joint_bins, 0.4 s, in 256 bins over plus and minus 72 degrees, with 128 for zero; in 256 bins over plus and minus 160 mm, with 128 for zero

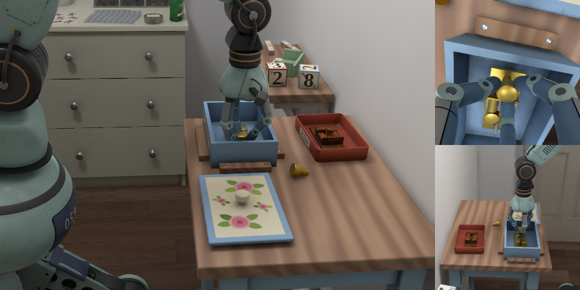R joints -10 9 119 -3 41 -157, 378 66 47, 0 0 -100, -98 19 0, 19, tips 0 -17 146, 15 8 146, -16 10 146. Torso joints 149. Base. Camera 346 -911 541, -1 88 -47, 100 3 2

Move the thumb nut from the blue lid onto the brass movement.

128 128 128 128 128 180 8 128 128 128 127 129 128 128 128 128 128 128 128 128
